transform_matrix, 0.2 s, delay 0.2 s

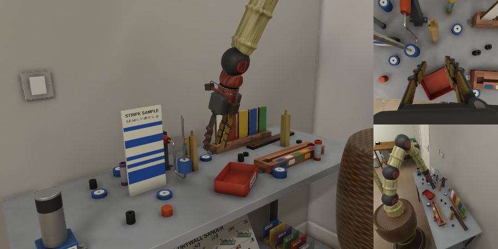R 532 213 132, 33 -1 -94, -3 -100 0, 54. Camera -116 905 442, 72 -64 -25, -67 -74 -4
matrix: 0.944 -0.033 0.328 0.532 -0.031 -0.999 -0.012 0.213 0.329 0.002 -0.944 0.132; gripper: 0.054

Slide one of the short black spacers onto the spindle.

matrix: 0.917 -0.242 0.317 0.541 -0.226 -0.970 -0.087 0.113 0.329 0.008 -0.944 0.128; gripper: 0.042
